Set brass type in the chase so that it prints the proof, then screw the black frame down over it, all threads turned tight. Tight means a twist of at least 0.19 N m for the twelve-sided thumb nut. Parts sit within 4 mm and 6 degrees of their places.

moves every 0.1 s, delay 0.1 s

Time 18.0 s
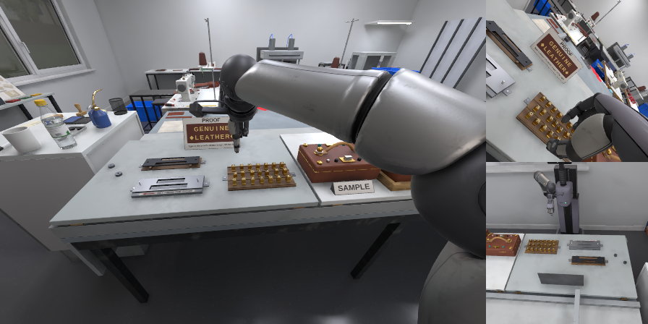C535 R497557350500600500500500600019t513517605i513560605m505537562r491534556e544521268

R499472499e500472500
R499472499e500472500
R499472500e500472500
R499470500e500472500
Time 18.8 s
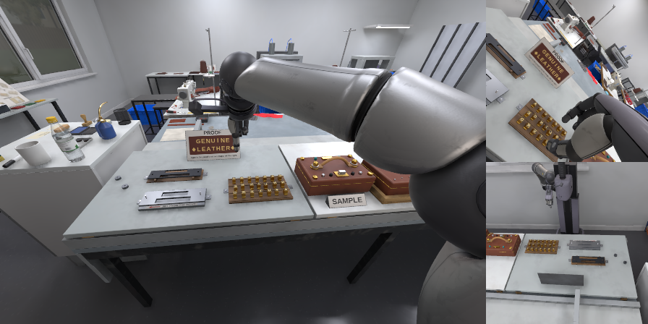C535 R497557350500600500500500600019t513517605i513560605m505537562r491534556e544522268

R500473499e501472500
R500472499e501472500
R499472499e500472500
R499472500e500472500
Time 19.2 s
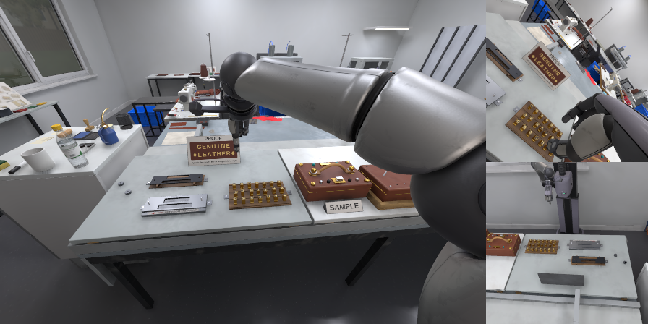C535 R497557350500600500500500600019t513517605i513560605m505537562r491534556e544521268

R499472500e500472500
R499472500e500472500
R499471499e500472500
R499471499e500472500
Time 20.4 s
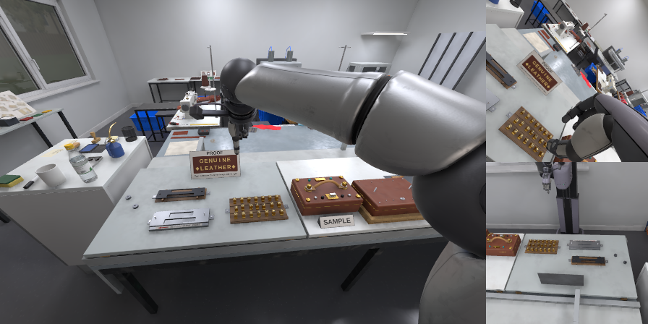C535 R497559350500600500500500600019t513517605i513560605m505537562r491534556e545522268

B502501504
B509505515
B519512532
R496501504 B528518547
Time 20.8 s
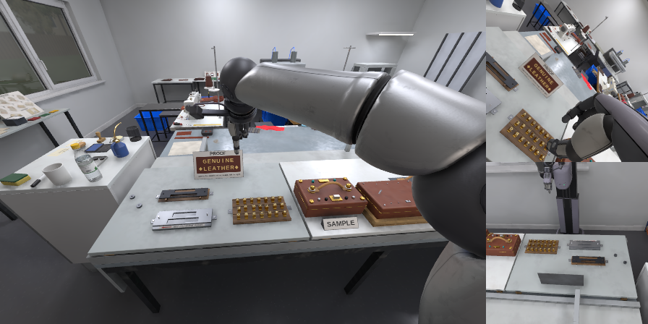C535 R497558350499600500500500600019t513517605i513560605m505537562r491534556e543522270

B535522559
B539525566
B541526569
B539525566
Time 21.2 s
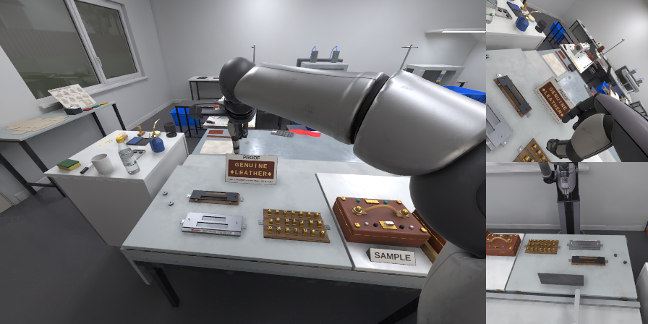C535 R497559350500600500500500600019t513517605i513560605m505537562r491534556e544522268

B534522560
B528518549
B520513535
B511507518
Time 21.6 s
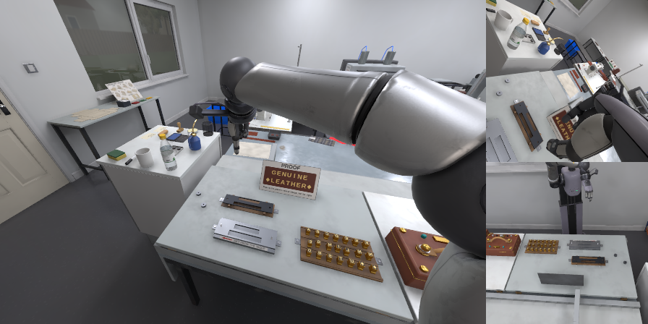C535 R497559350500600500500500600019t513517605i513560605m505537562r491534556e547522265

hold
hold
hold
hold
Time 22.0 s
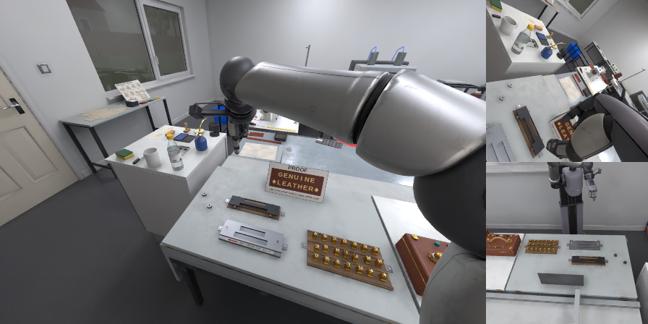C535 R497558350500600500500500600019t513517605i513560605m505537562r491534556e544522269

hold
hold
hold
hold
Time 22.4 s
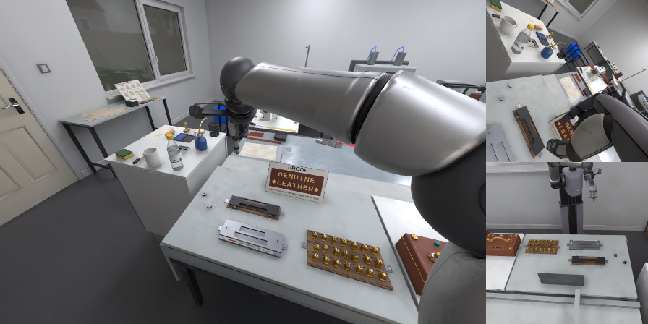C535 R497558350500600500500500600019t513517605i513560605m505537562r491534556e545522268

hold
R502502501
R508508504499501500500e508504505
R518517508498501501500e517508510
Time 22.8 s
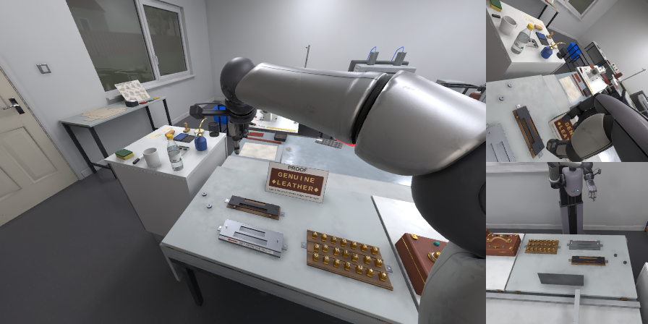C535 R498559351500600500500500600019t513517605i513560605m505537562r491534556e545523269

R528527513497502501500e527514515
R539538517496502502500e536521519
R548549519496503502500e545529521
R556560518496504502500e553537520
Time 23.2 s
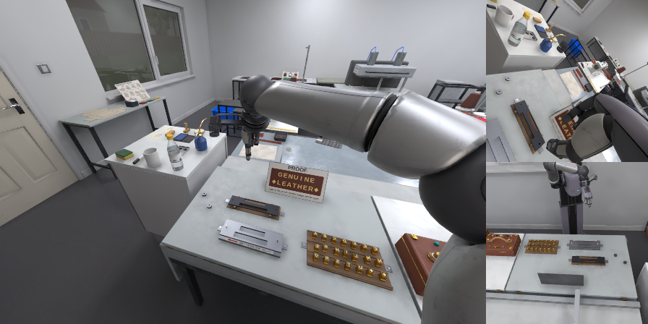C535 R509570356498600496502504600019t513517605i513560605m505537562r491534556e556528274

R563570515496505502500e559545518
R568578511497505502500e563553513
R571583505498506503500e564559505
R573586497499507502500e563563495
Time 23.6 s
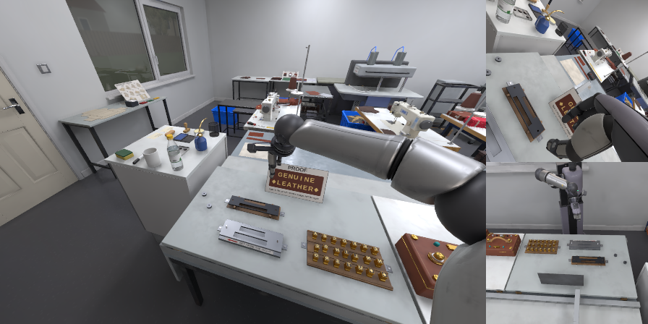C535 R530594360495600492508508599019t513517605i513560605m505537562r491534556e575544279

R573585489500508501500e561566485
R572581481502508500500e556563475
R570576474503509499500e550559467
R566568469503509498500e544553459
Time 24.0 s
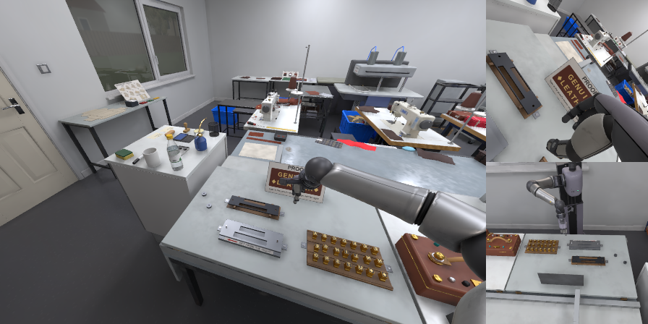C535 R553621355493600493517508598019t513517605i513560605m505537562r491534556e594564272

R561559465503509497500e537544455
R555548465503508496500e529535456
R547538466504507495500e523528458
R539529470503506495500e517520463
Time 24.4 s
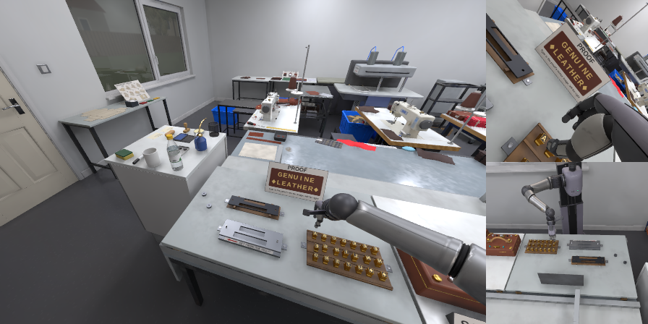C535 R572639345496600498526503597019t513517605i513560605m505537562r491534556e604578259

R529520476502505496500e512514472
R519513483501503497500
R510506491
hold
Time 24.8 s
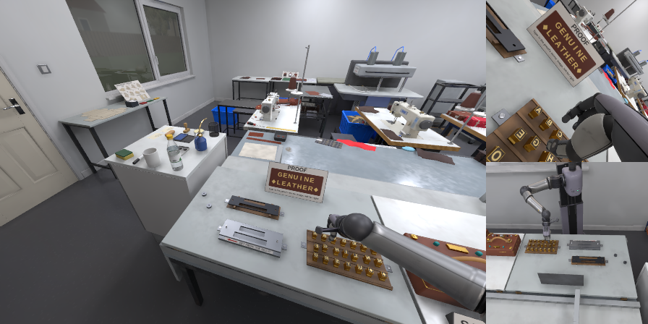C535 R580644339500600500530500595019t513517605i513560605m505537562r491534556e607581251

hold
hold
R501510498i500501500
R502520497
R503527496
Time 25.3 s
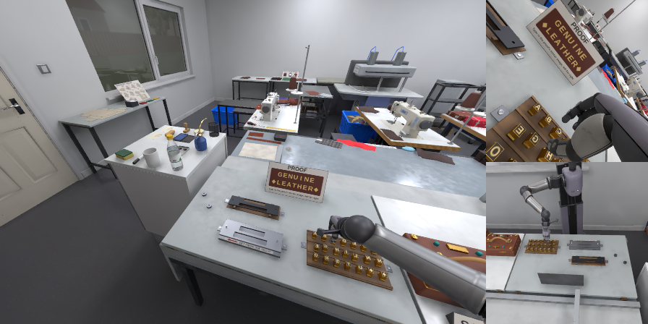C535 R581646338500600500530500595019t513517605i513561605m505537562r491534556e607582251

R502527496
R501519497
R500510498
hold
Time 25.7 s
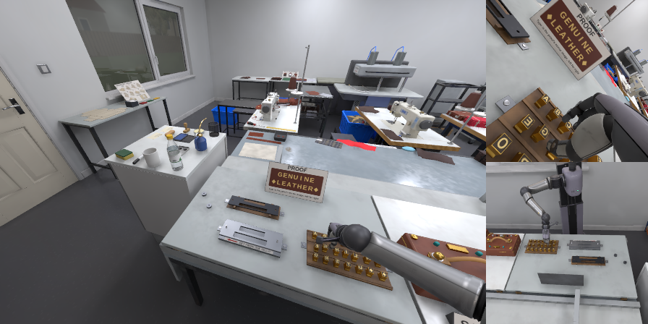C535 R582654337500600500530500595019t513517605i513561605m505537562r491534556e607583252

hold
hold
hold
R496511501t500506500i500496500
R494520501
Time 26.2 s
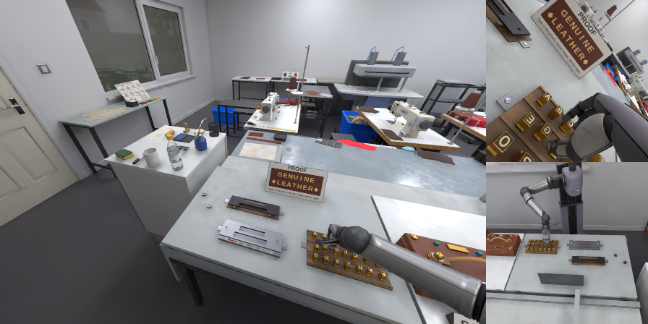C535 R582654337500600500530500595019t513517605i513561605m505537562r491534556e607583252

R494522501i500496500
R496516501t500505500i500496500
R498508500t500504500i500496500
Rt500504500i500496500
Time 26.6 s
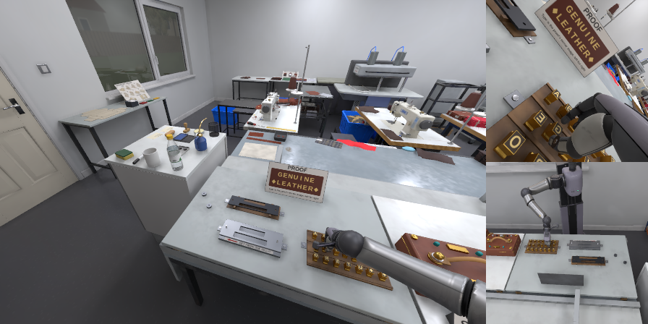C535 R580661337500600500530500595010t513524605i513557605m505537562r491534556e606584255

R499501499t500505500i500496500
Rt500505500i500496500
Rt500501500i500498500
Rt500504499i500496499
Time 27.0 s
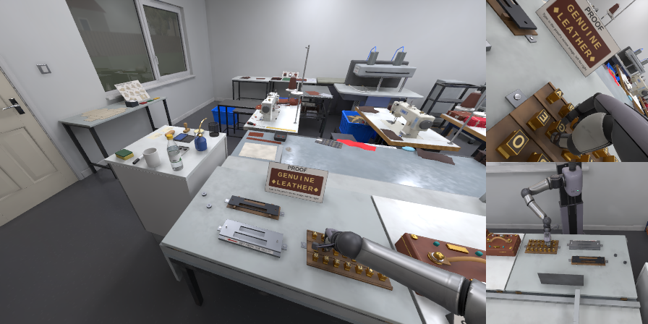C535 R580661337500600500530500595005t513528605i513553605m505537562r491534556e606584255

Rt500508497i501492498m500500498r500500498
Rt501510496i502491497m500500497
Rt501510497i502490497r500500497
R499497500m500500497
R499484500r500500498
R495471501t501510497m500500497r500500498
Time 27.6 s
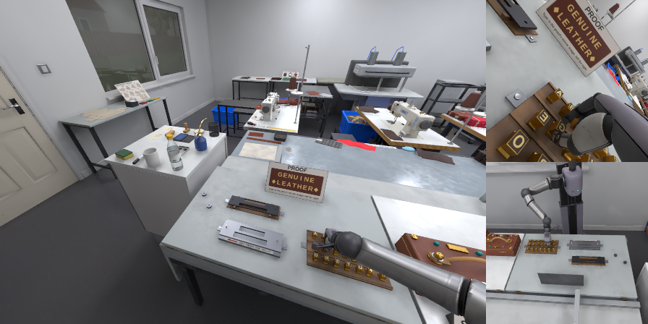C535 R580661337500600500530500595004t513528604i514552605m505537559r491534553e606584255

R477463505
R456465511m500500497r500500498
R435475517e483494540
R423487520m500500498r500501498e474497552
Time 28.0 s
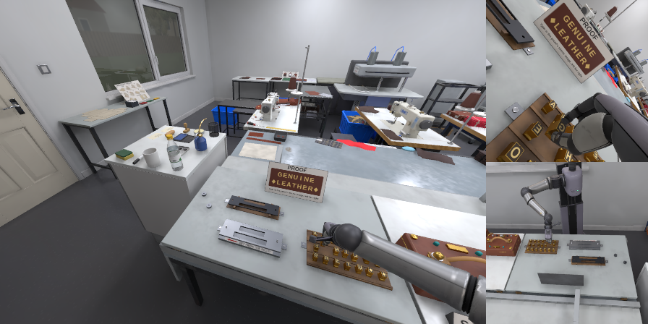C535 R572651340500600500530500595004t513529604i514552605m505537556r491534550e604581260

R417495521
R415498521m500501498r500501498
R414499521
R415500520e446503554
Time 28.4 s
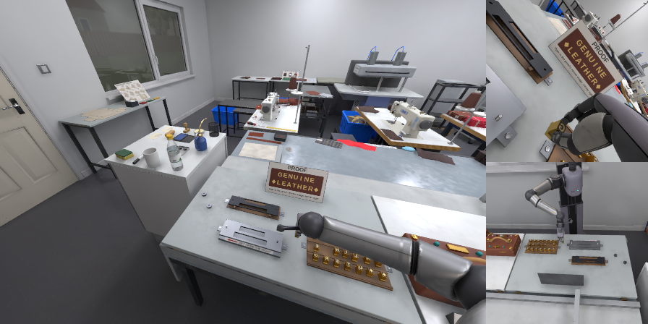C535 R547649346500600499530501595004t513529604i514552605m505537553r491535548e591581278

R424507517r500501499e446509544
R438515514
R460519509
R479519504
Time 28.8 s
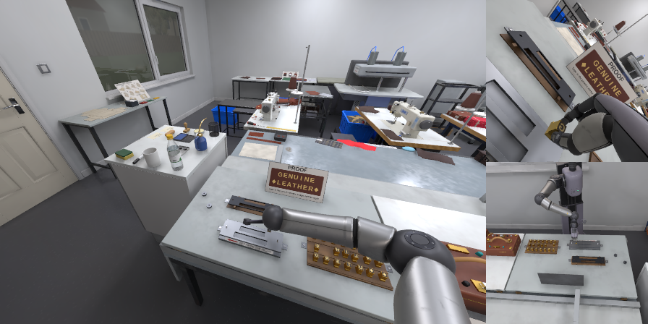C535 R524652352500600499530501595004t513529604i514552605m505538553r491536547e576584291

R492513500
hold
hold
hold
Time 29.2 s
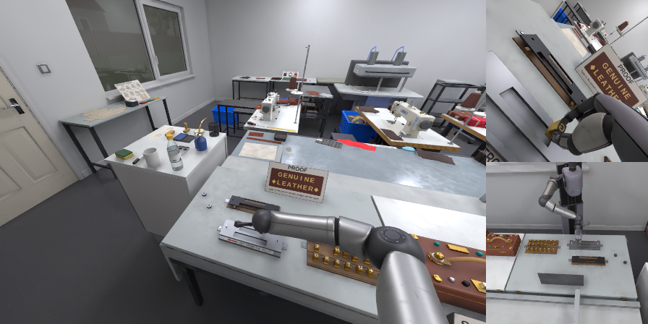C535 R520656353500600500530500595004t513529604i514552605m505538553r491536547e574585292

hold
R499500499501501500500
R500502498501502500500
R501504496501503500500
R501505496501503499500
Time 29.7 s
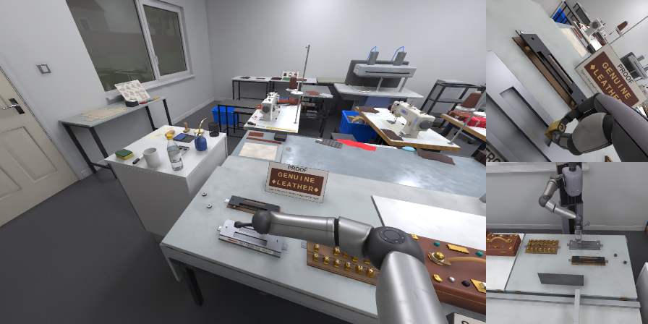C535 R521657353500600500531500595004t513529604i514552605m505538553r491536547e574586292

R501505496501503499500
R501505497
R501506498
R501506498t502510497
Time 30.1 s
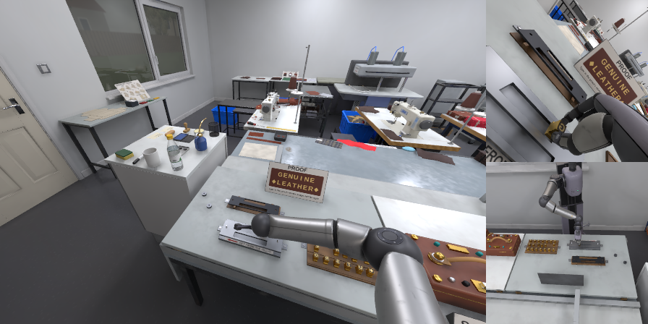C535 R521659352500600501534499594004t513529604i514552605m505538553r491536547e573587292

R501505499
R501503499
hold
hold
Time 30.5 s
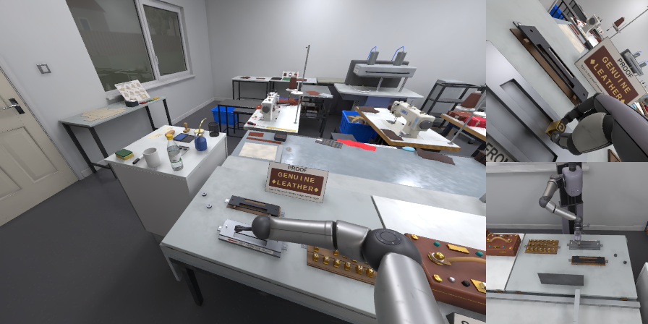C535 R522660352500600501534499594004t514528605i514552605m505538553r491536547e573587292

hold
Rt501507498i500494498
R499499499t500502500i500498500
R499494499t500499500i500501500
R500487499t500498500i500502500
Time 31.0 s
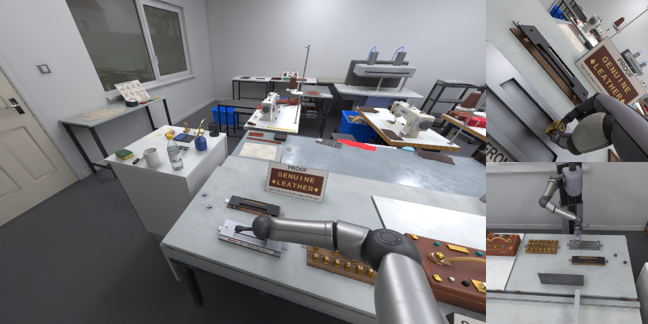C535 R522660352500600501534499594005t513528605i513554606m505538553r491536547e574587292

R504475499t500496500i500503500
R512467498t500495500i500504500e517484491
R533470495500499500500t500491500i500507500m500499504r500499504e532485480
R556478492m500498506r500498505e545489468
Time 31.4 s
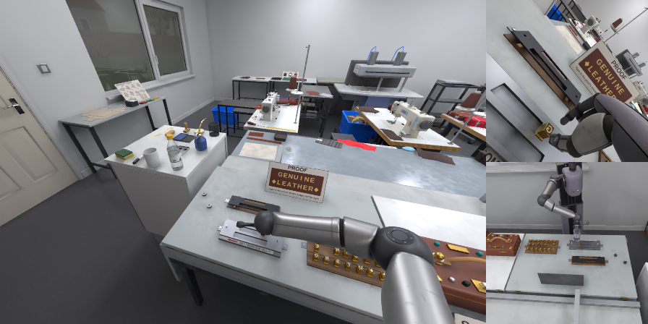C535 R526652351501600501534499594013t513522605i513558605m505538553r491536548e578583289

R574487489m500499507r500498506e553494457
R583494487499499500500t499498500m500500505r500499504
R585497487m500501504r500500503
R586499488r500500502
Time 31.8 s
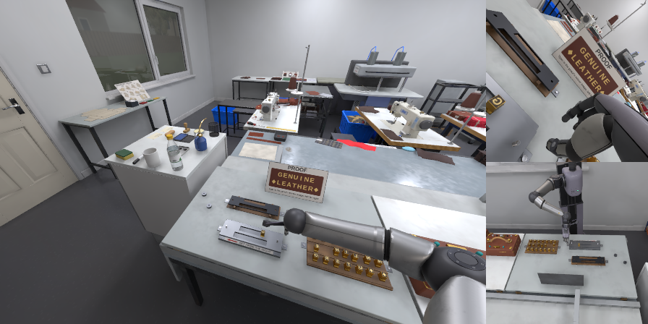C535 R551649348500600501533499594019t513517605i513562605m505536561r491534554e594581275

R586499488500499500500
R586499488500499500500
R587499487
R586500487500499500500
